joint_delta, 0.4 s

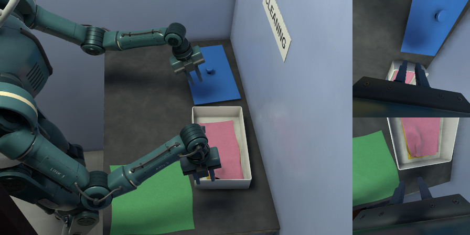R joints 37 21 -13 82 20 -105 103, 555 -315 119, 19 -9 -98, 98 -8 19, 34. L joints 48 2 -27 66 22 -87 116, 624 76 127, 33 -17 -93, 94 4 33, 21. Torso joints 481. Base. Camera 340 -870 1206, 13 59 -80, 98 -21 0

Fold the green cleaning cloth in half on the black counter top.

R500499499500499500501500 L499501500501500500500500 B499517388
